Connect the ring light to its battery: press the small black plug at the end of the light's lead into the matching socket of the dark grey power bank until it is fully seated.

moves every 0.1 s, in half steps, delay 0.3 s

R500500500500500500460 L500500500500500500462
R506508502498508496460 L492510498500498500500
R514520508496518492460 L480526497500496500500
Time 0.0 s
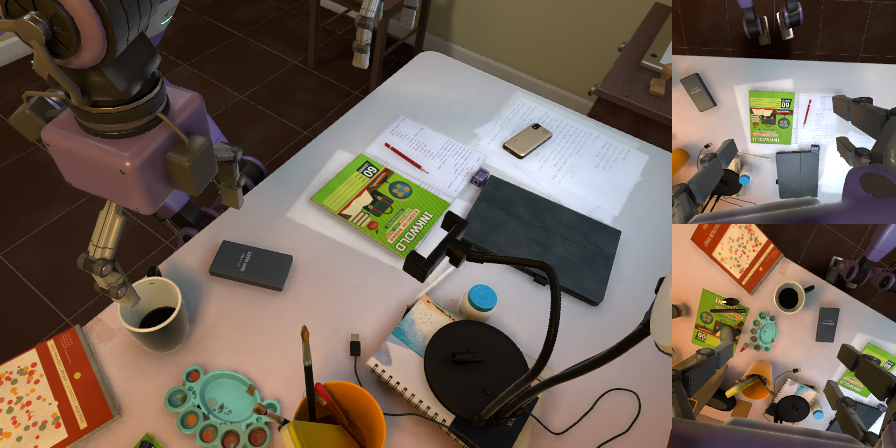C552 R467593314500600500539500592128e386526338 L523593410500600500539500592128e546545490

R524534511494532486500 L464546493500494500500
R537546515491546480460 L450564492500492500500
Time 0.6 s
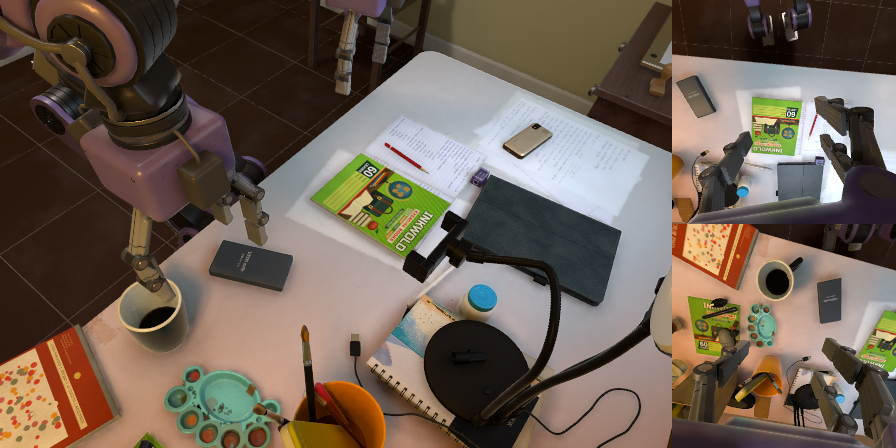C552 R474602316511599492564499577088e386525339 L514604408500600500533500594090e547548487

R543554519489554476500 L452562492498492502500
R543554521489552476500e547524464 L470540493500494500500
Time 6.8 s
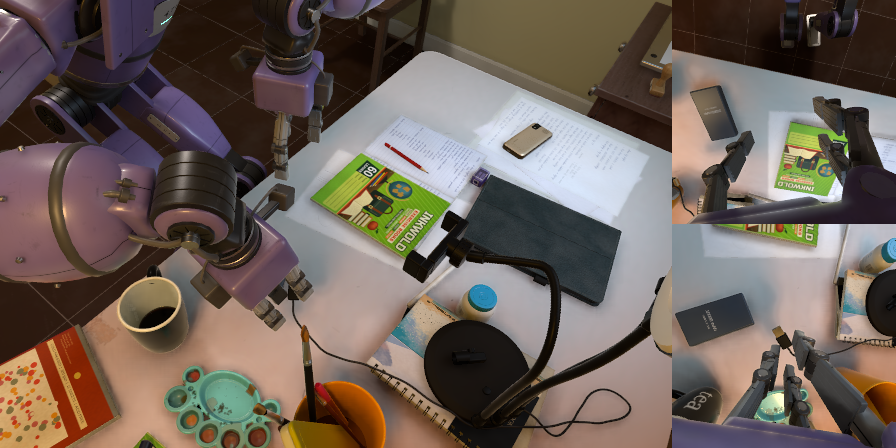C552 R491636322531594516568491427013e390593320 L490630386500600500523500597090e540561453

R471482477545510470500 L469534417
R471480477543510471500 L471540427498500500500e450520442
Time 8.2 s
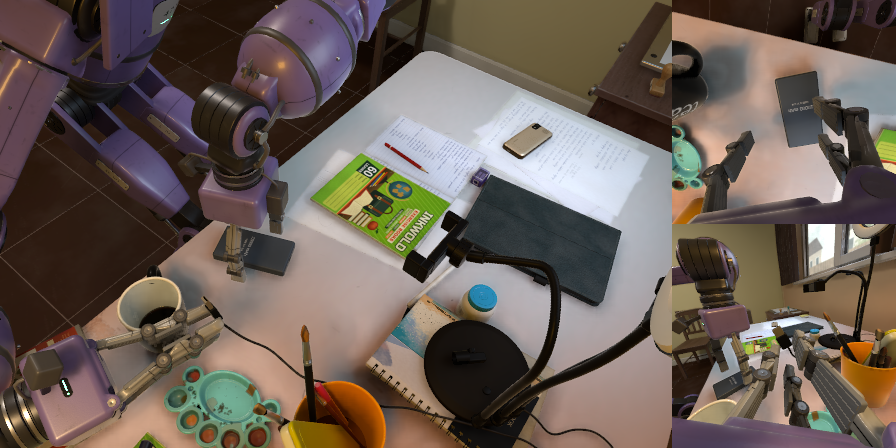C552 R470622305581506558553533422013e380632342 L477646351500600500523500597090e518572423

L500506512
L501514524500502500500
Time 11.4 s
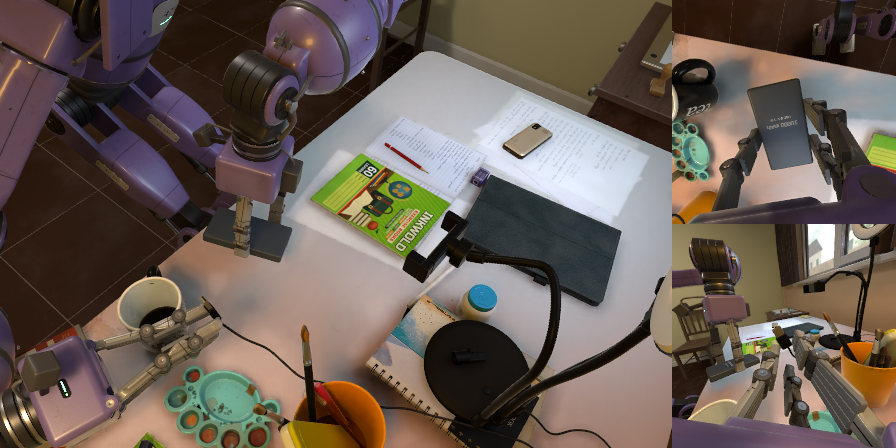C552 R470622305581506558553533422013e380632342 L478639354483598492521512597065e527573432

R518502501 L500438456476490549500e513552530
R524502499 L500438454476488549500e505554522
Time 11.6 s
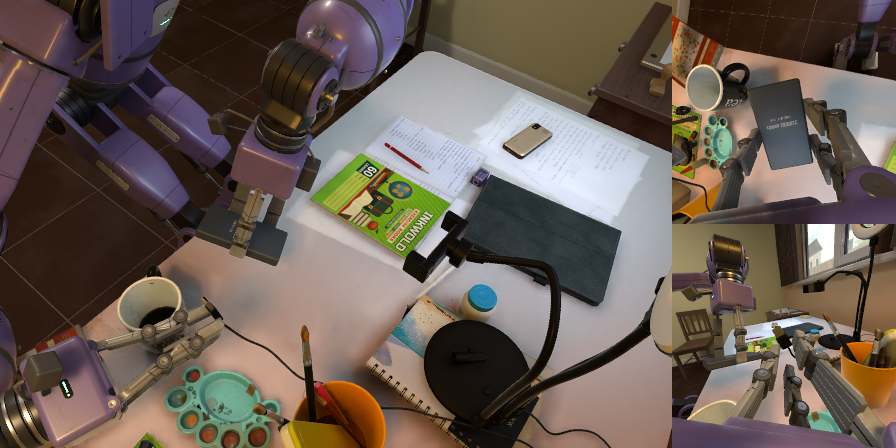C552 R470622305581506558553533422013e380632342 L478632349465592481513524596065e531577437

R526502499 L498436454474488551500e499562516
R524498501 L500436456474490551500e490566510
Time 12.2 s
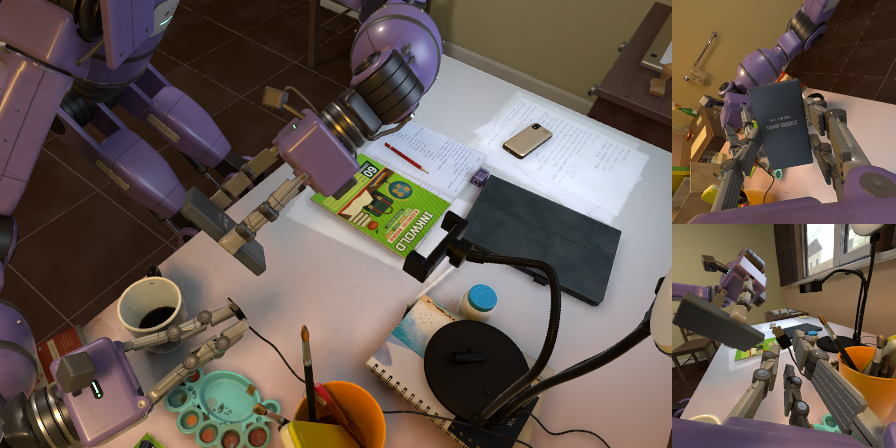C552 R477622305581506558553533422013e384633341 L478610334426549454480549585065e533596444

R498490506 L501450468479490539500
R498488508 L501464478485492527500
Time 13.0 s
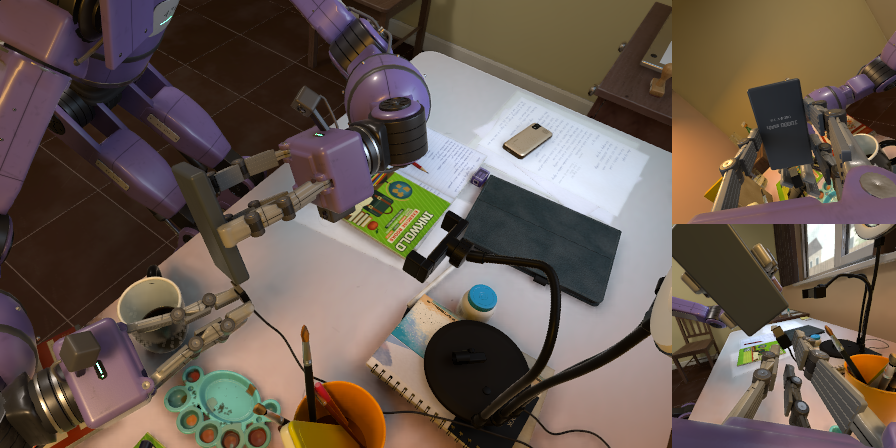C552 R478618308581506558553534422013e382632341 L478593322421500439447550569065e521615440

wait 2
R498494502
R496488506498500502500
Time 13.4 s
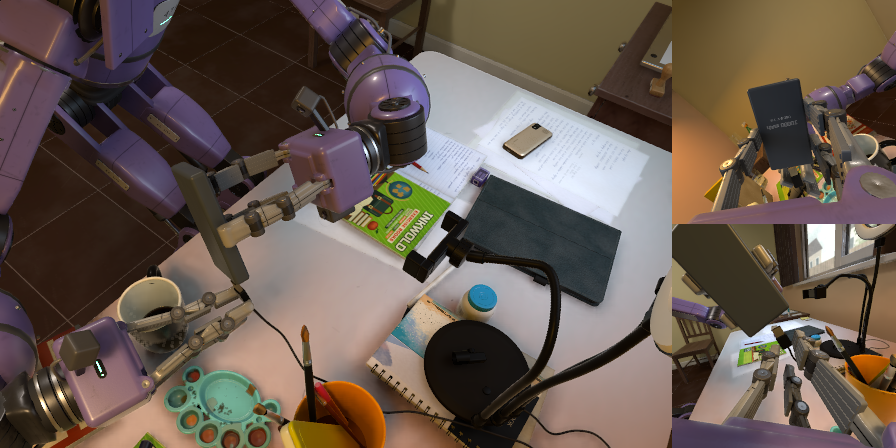C552 R478618309581506558553534422013e382632341 L478593322421500439447550569065e521616440

R496488506
R496490504500500502500
R496496504
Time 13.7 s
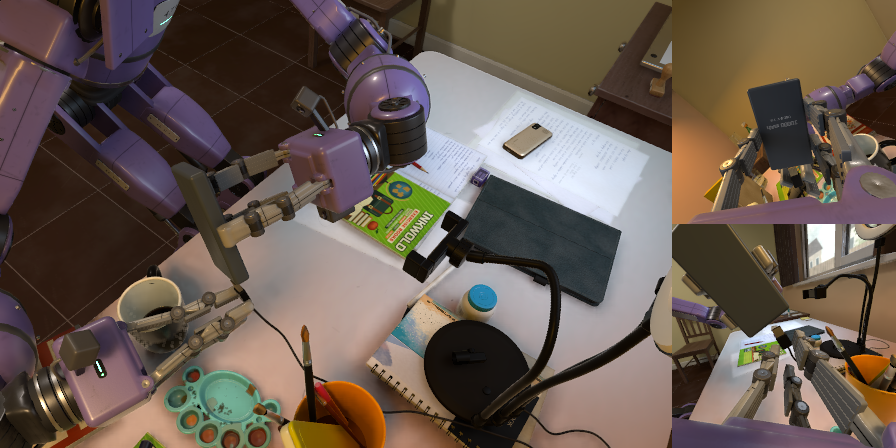C552 R478617309581506558553534422013e382632341 L478593322421500439447550569065e521616440

R496498504
R498500506
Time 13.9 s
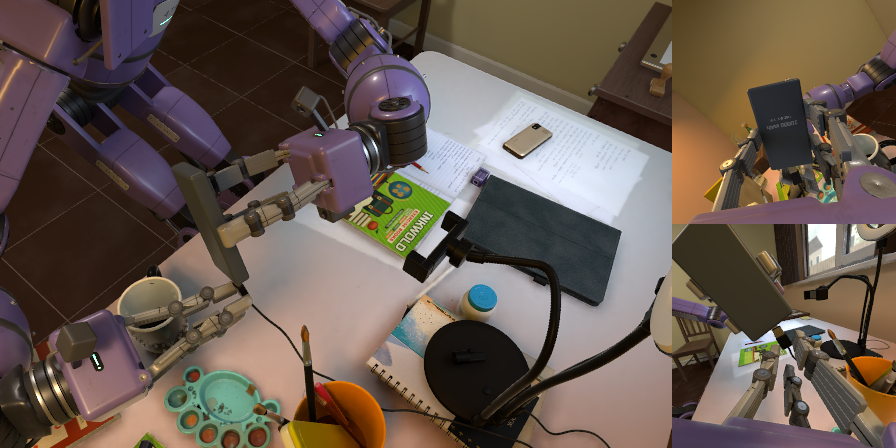C552 R478616309581508558553534422013e381631341 L478593322421500439447550569065e521616440

R498500506
R500500506
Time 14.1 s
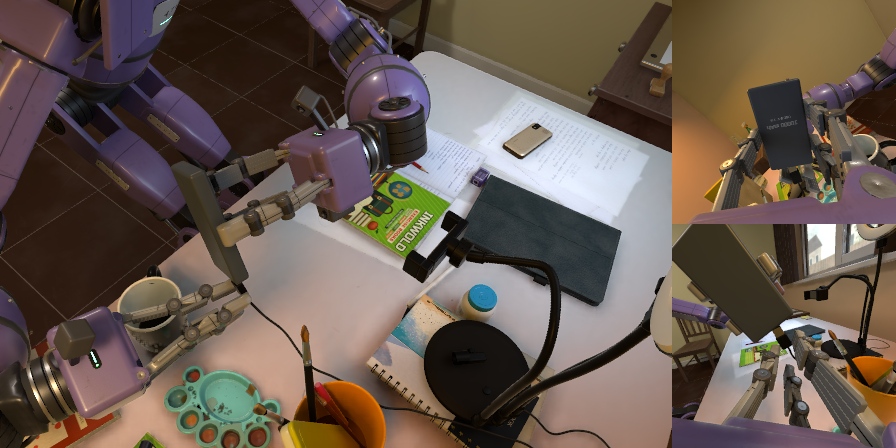C552 R477615310581508558552535422013e380631341 L478593322420500439447550569065e521616440

R502498506
R502496506498500500500
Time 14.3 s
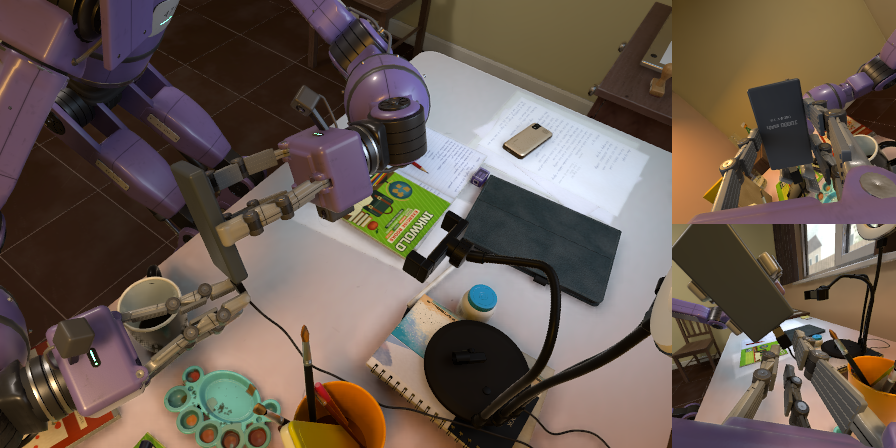C552 R477615310581508558552535422013e380631341 L478593322420500440447550569065e521616440

R500496504496502502500
R498496502490502504500
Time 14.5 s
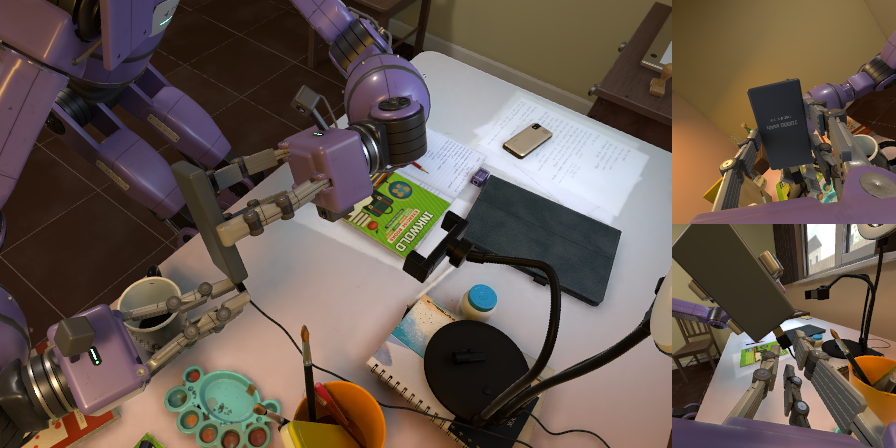C552 R477616310581508558552535422013e380632342 L478593322420500440447549569065e521616440

R496494500484504507500e490490496
R496492498480504505500
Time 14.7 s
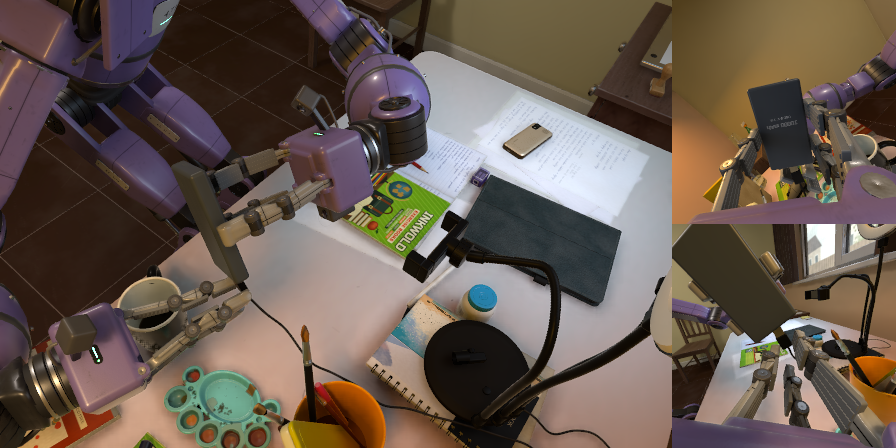C552 R477615311582508557551535422013e379632342 L478593322420500439447549569065e521615441

R498492496478504499500
R498492494480502495500
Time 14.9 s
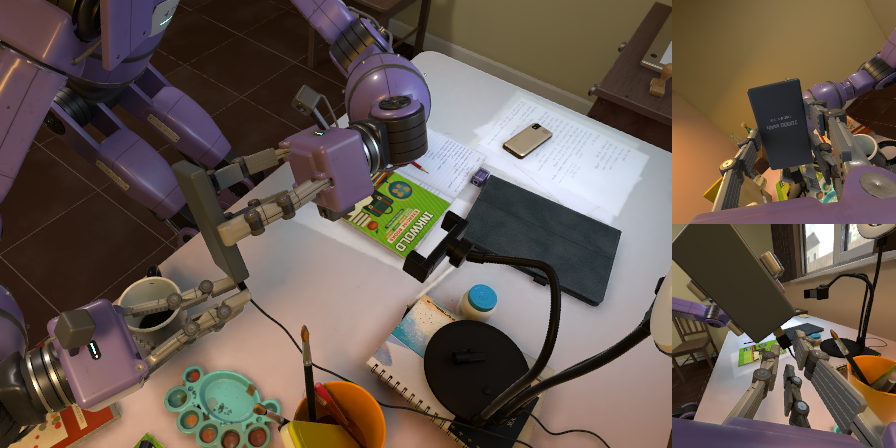C552 R477615311582511556550533420013e378631342 L478593322420500439447549569065e521615441

R500492496484502493500
R500494498490500494500
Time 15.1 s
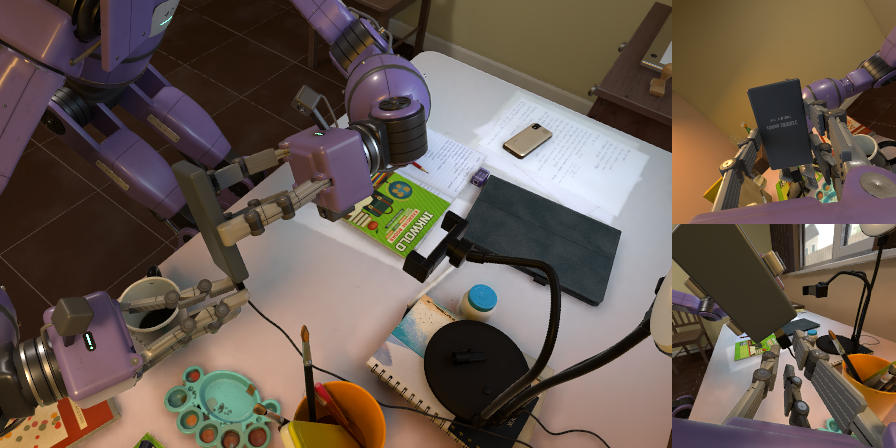C552 R477615310583517553547528416013e377630342 L478593322420500440447549569065e521616440

hold
hold
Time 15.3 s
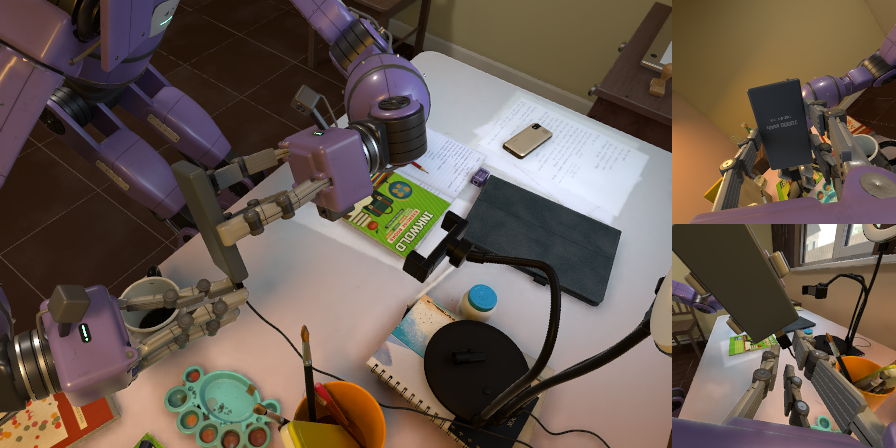C552 R477614309584520550547521414013e376629342 L478593322420500439447550569065e521616440

hold
R498494502
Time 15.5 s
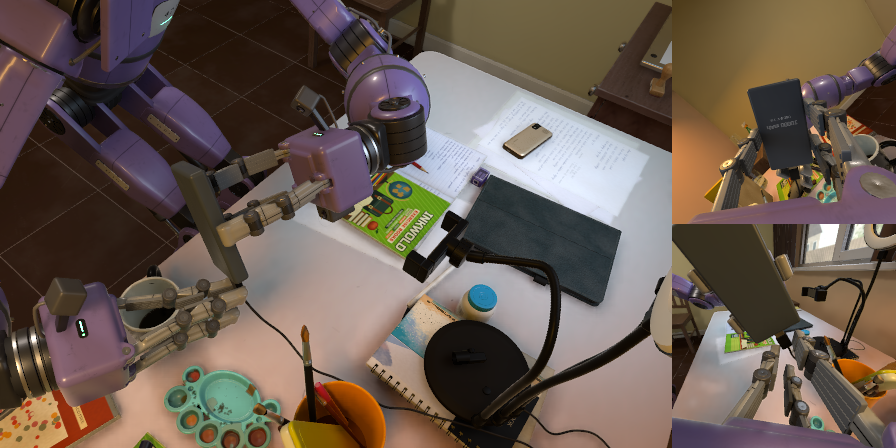C552 R477613309585521549547516413013e376630342 L478593322420500439447550569065e521616440

R496490504
R494486506
R494482508
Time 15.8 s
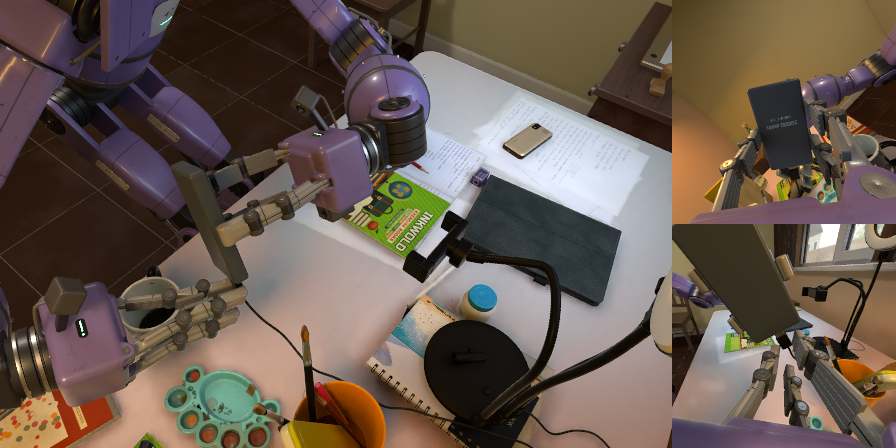C552 R477613309585521549547516413013e376630342 L478593322420500439447550569065e521616440

R494480510 L502504498
R494478510
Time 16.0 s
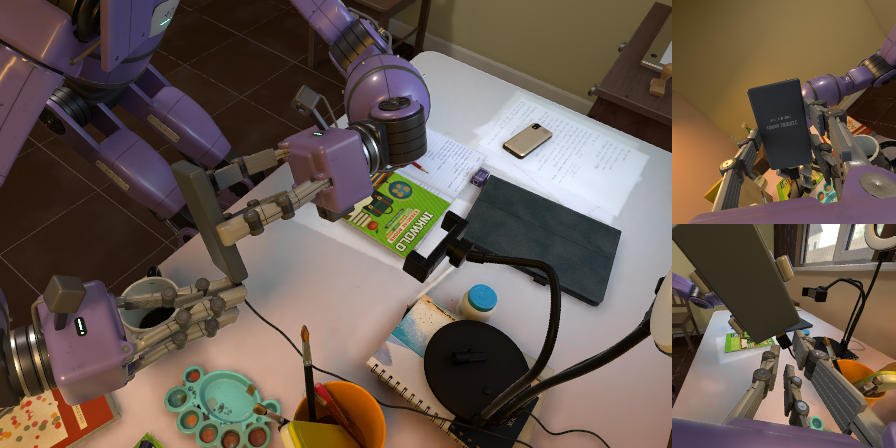C552 R476613309585521549546516413013e376629342 L478593322420500440447550569065e521616440

R494478510
R494476512
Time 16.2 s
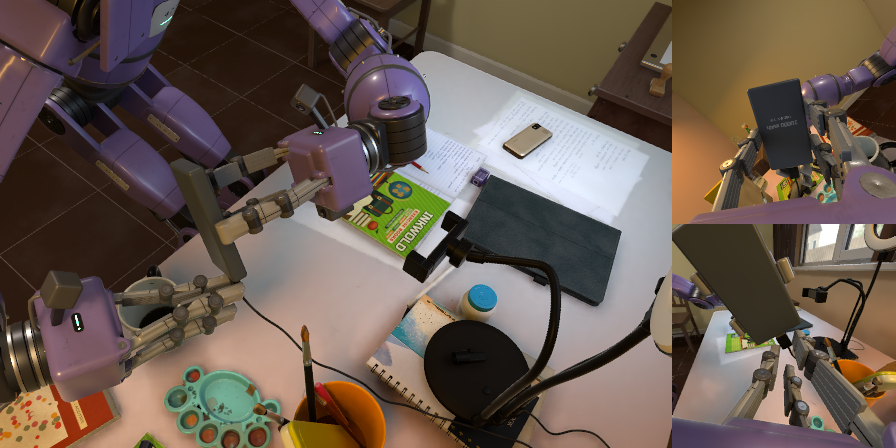C552 R476612310585521549546516413013e375629342 L478592322420499440447550569065e521616440

R494476512
R496478512
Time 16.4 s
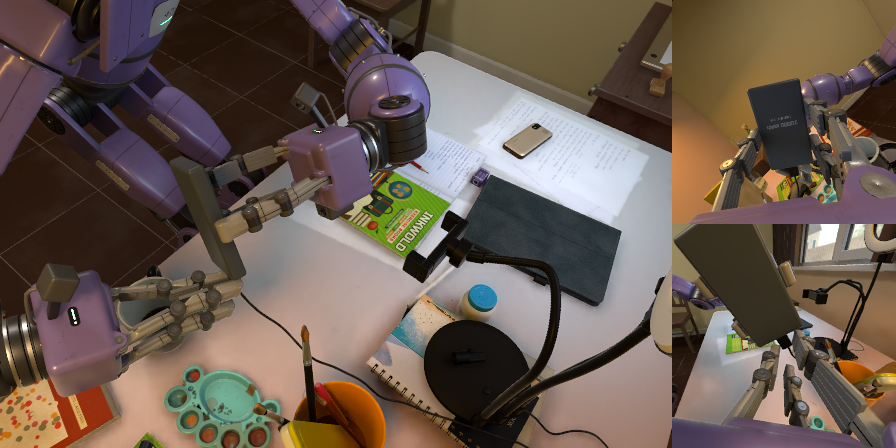C552 R475610310585522548545516412013e375628342 L478592322420499440448550569065e521616440

R498480510502496494500
R498480510
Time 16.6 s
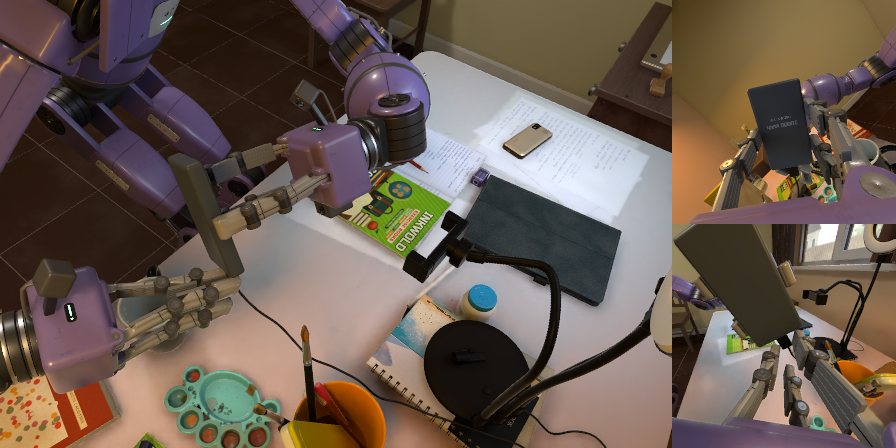C552 R475610311585523548545517412013e374628342 L477591323420498440448549569065e521615440

hold
hold
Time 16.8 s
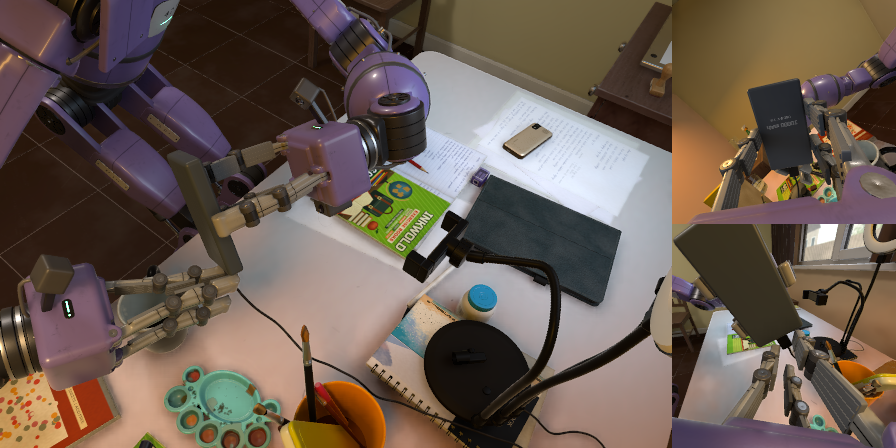C552 R475609311585523547544517412013e373628342 L477591323420498441448549569065e521615440

R500488506
R504496504
R506504500
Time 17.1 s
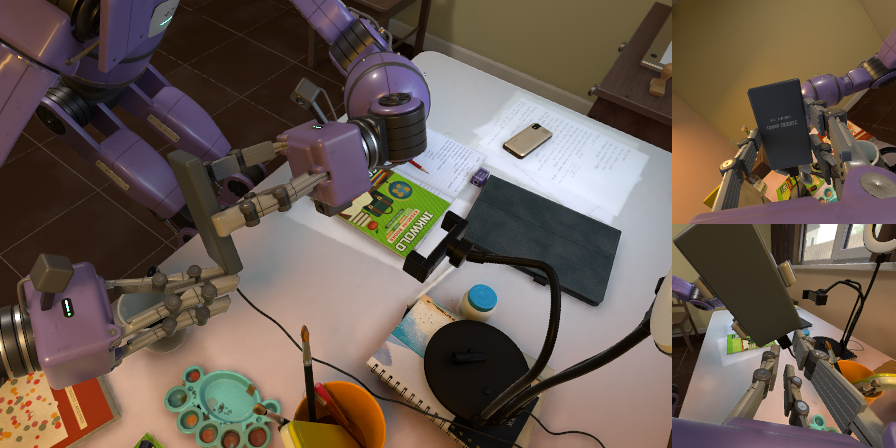C552 R475609311585523547544517412013e373627342 L477590323419498441448549570065e521615440

R506508496
R506510496
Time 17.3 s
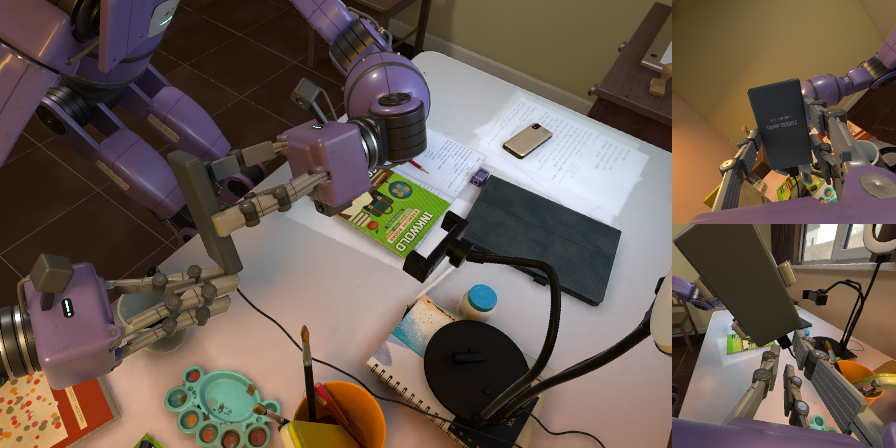C552 R475609311585523547544517412013e373628342 L477591323420498441448549569065e521615440

R504508496
hold
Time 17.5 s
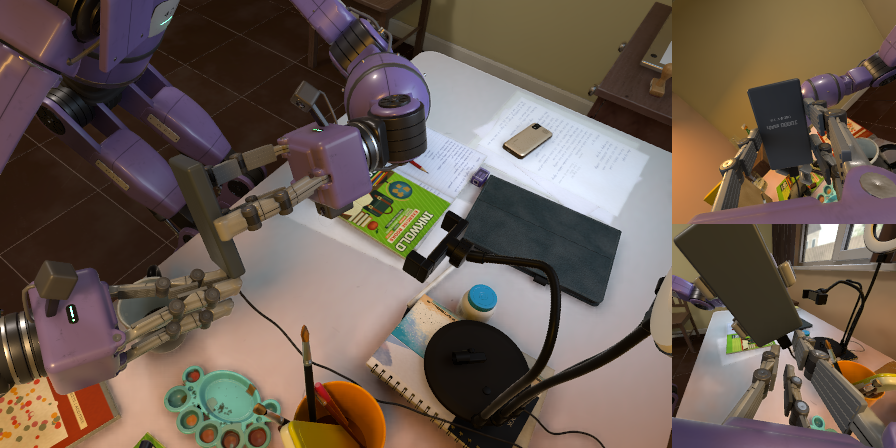C552 R476611310585522548545516412013e374628342 L478592322420499440448550569065e521616440

R500502498
hold
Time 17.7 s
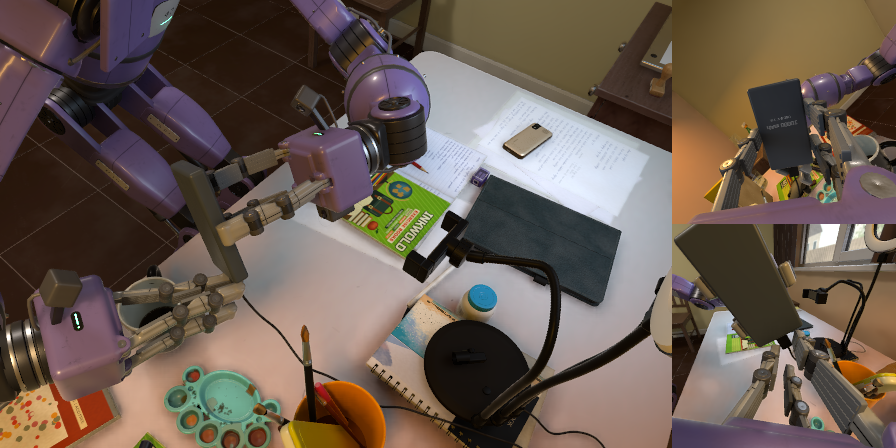C552 R476612310585521549546516413013e376629342 L478593322420500439447550569065e521616440

hold
R498498500
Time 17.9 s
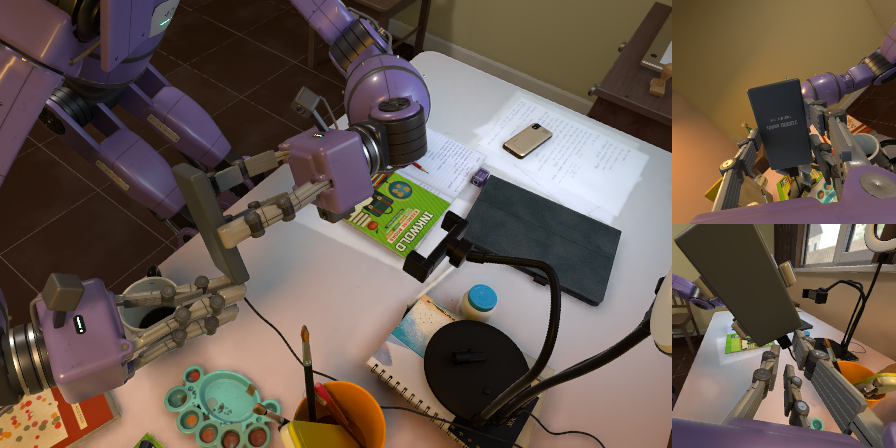C552 R476612310585520549547516413013e376629342 L478593322421500439447550569065e521616440

R496494502500500500527
hold
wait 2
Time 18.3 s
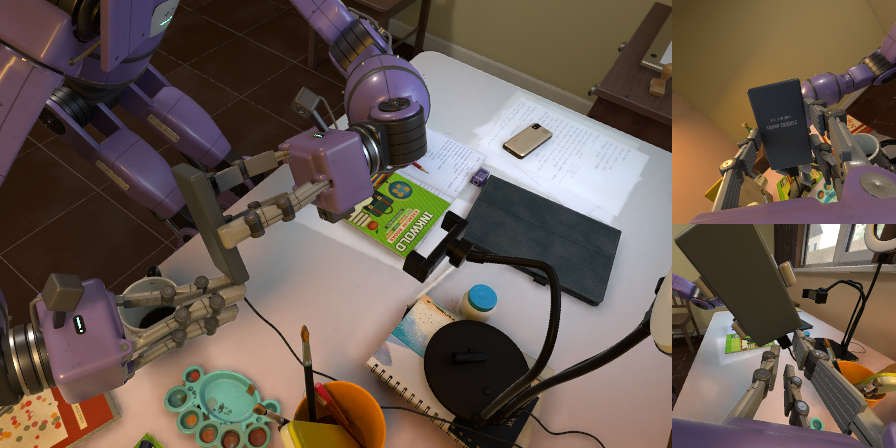C552 R476612310585520549547516413013e376629342 L478593322421500439447550569065e521616440

hold
hold
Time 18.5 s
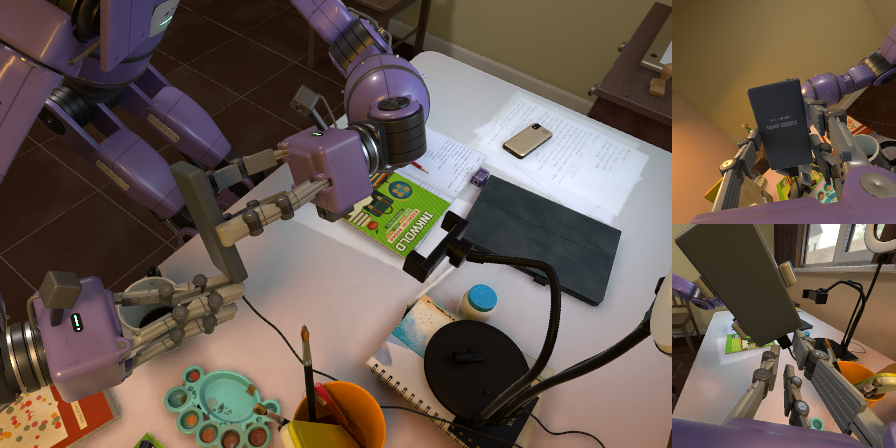C552 R476612310585521549547516413013e376629342 L478593322421500439447550569065e521616440

hold
hold
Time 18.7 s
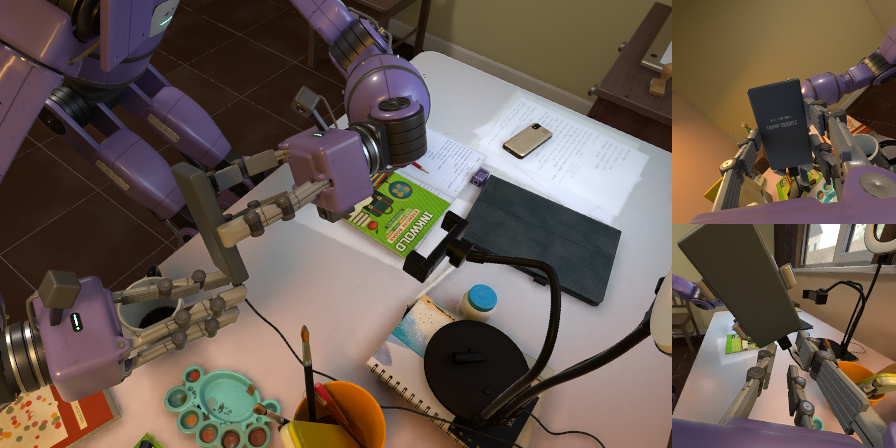C552 R476612309585520549546516413031e376629342 L478593322420500440447549569065e521616440

R490498494
R477498485
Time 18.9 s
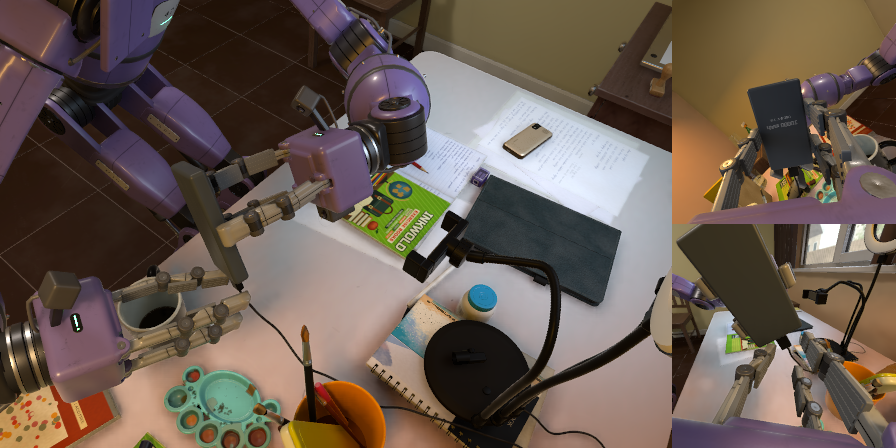C552 R476612310585520549547516413039e376629342 L478593322420500439447550569065e521616440

R461494471
R449488464 L500500500
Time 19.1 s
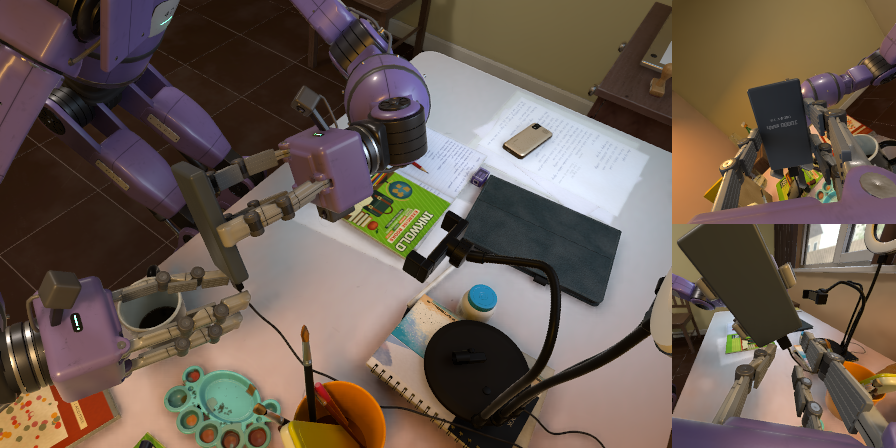C552 R476612310585520549547516413039e376629342 L478593322420500439447550569065e521616440

R445478464 L498508506504502494500
R447472470 L496518514507504484500
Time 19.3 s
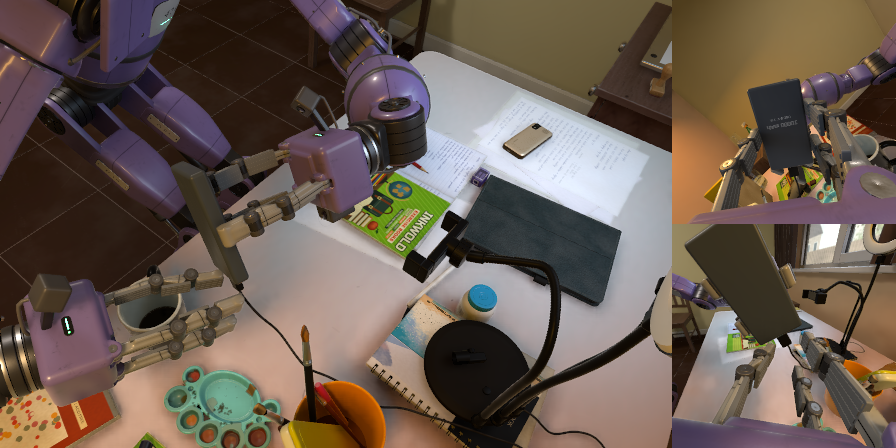C552 R474611308585520549547516413039e375628342 L478593322421500439447550569065e521616440

R461478477 L497536524515508469500
R478486487 L499554534521510457500e543438515
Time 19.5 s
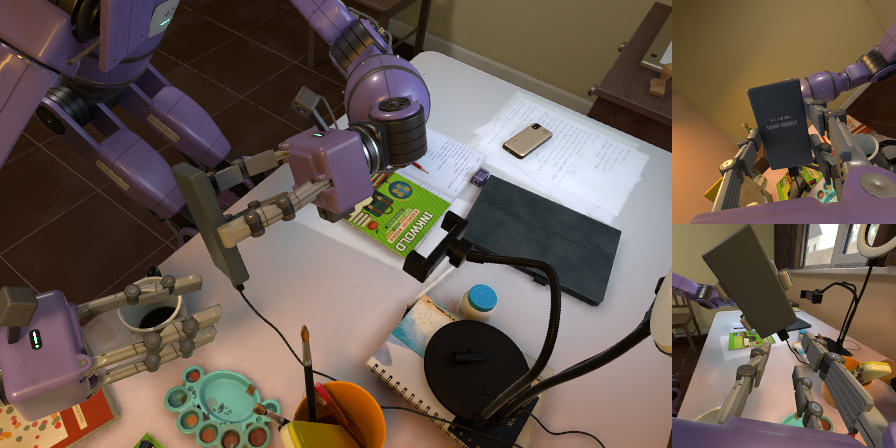C552 R468610304585520549547516413040e374626341 L478593322421500439447550569065e521616440

R490492494 L499562538524510453500
L499564540524510451500
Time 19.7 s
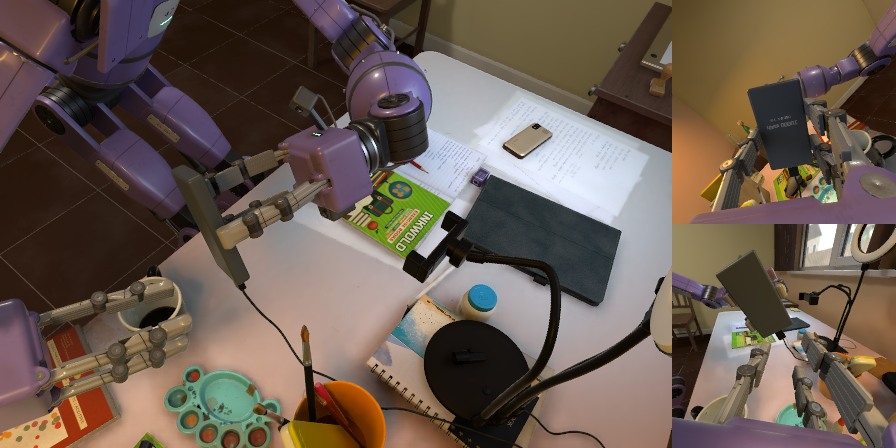C552 R462607300585520549547516413040e372623340 L478596323420507440451551571065e523614441

L499562540524512451500
L499560540526512451500
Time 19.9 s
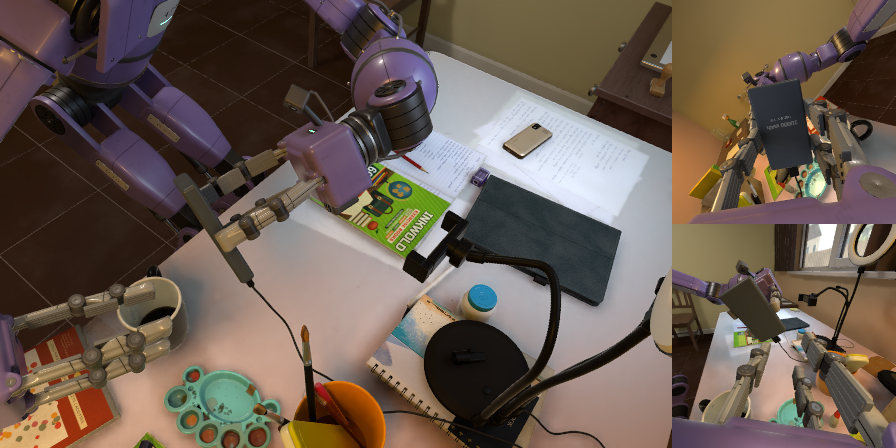C552 R459605299585520549547516413040e371622339 L478602327420524445462552577065e528607443

L499560540526510451500
L499562540524510451500
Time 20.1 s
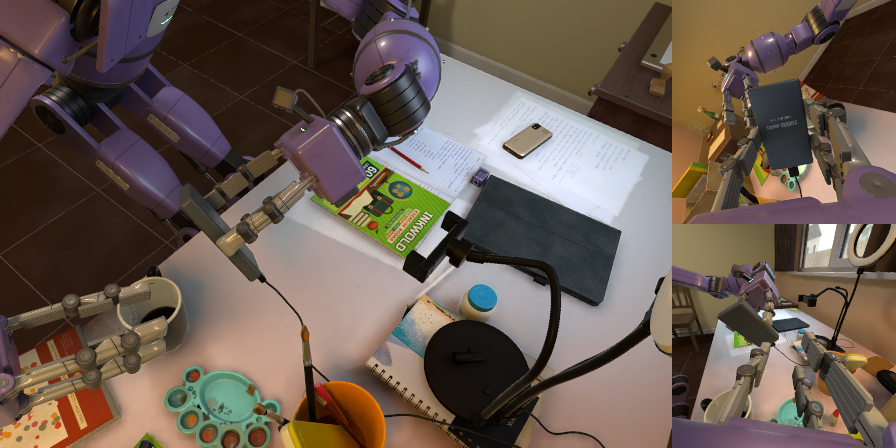C552 R459605299585520549547516413040e371621339 L477609331425544451475550583065e531600444

L501560540524512453500
L499560540524512453500e483440465
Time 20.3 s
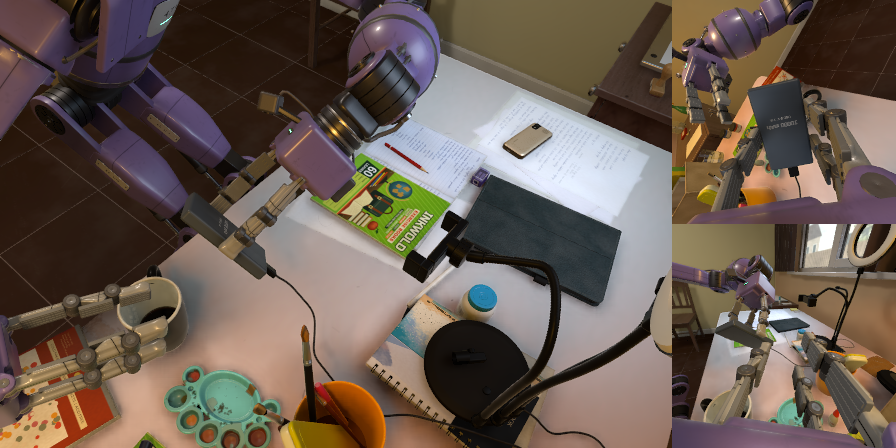C552 R459605299585520549547516413040e371621339 L477616336433562459488545588065e533593443

L499560538524510451500
L499558540524510451500
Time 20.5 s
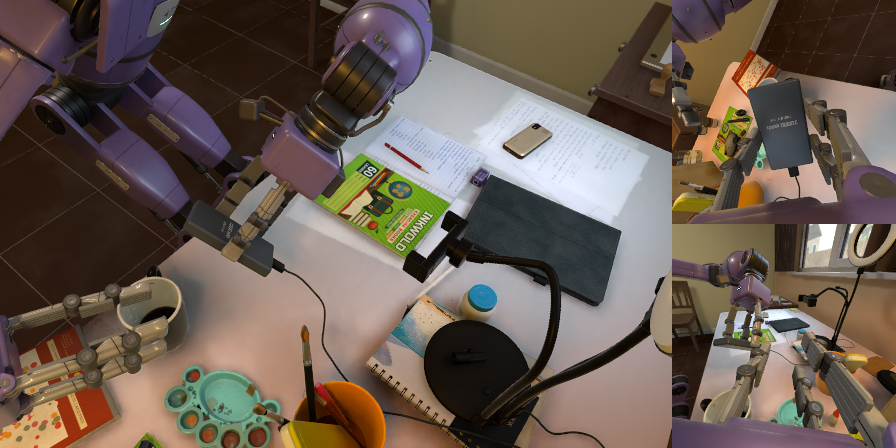C552 R459605299585520549547516413040e371621339 L477623340445577468499538592065e533586441

L499560540524512451500
L501562536522510455500
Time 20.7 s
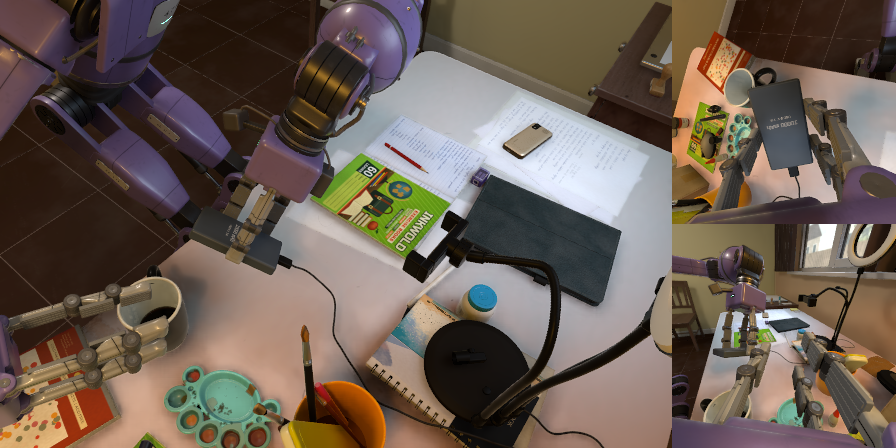C552 R459605299585520549547516413040e371622339 L477630345459588478510528595065e531580437

L501556524515506471500
L500548512508502488500
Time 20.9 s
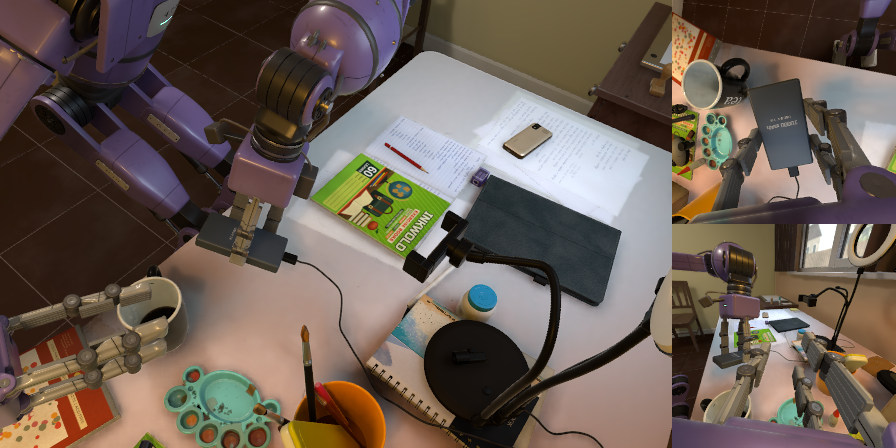C552 R459605299585520549547516413040e371622339 L477637349476596488518517597065e528575433

L500542504e492516492
L498538500e494514494
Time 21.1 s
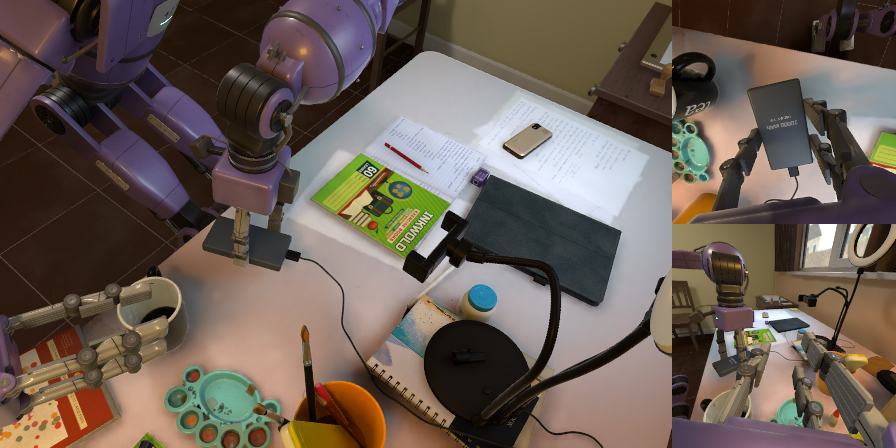C552 R459605299585520549547516413040e371621339 L478644353494600497524504597065e523572428

L498528500500502500500e496514496
L500516500
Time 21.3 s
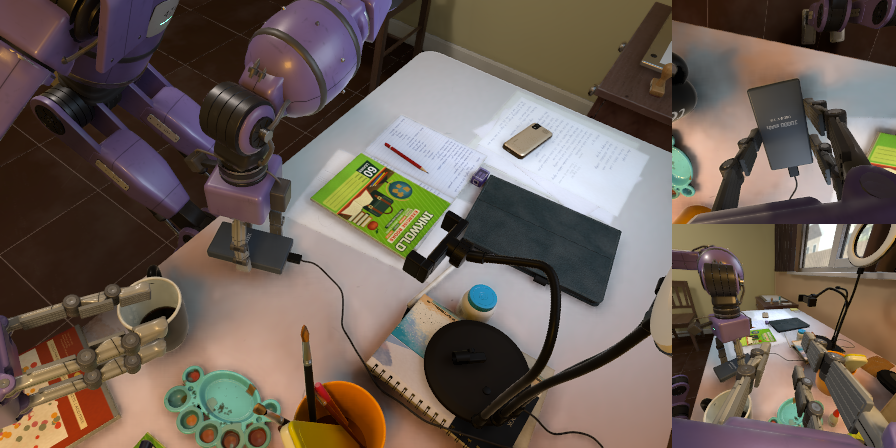C552 R459605299585520549547516413040e371621339 L478650354499600500525500597065e521574426

hold
R500500500
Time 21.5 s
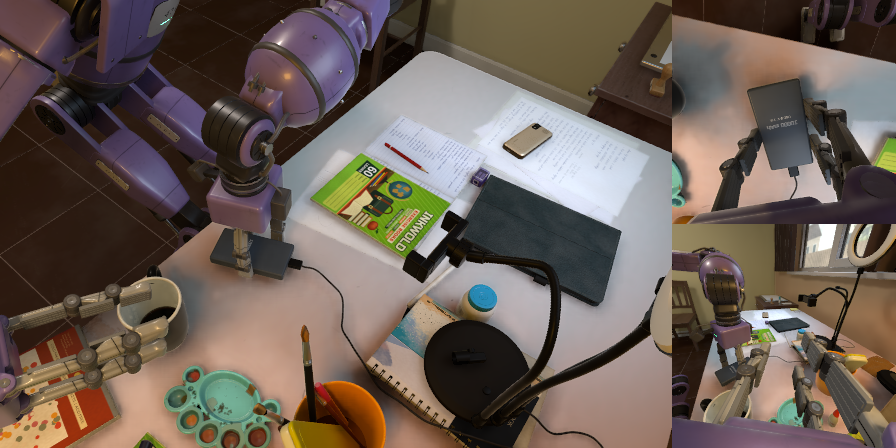C552 R459605299585520549547516413040e371621339 L478654354499600501525499597065e520576425

hold
hold
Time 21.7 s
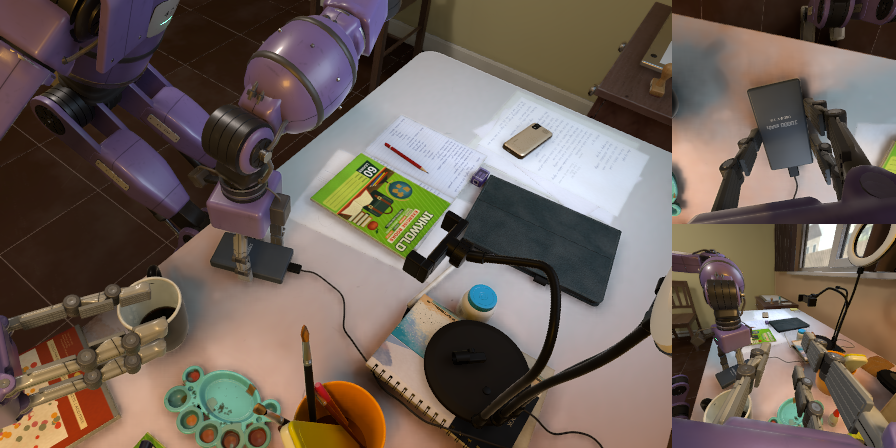C552 R459605299585520549547516413040e371622339 L478656354500600501525500597065e520577425

L500502500500498500517
hold
hold
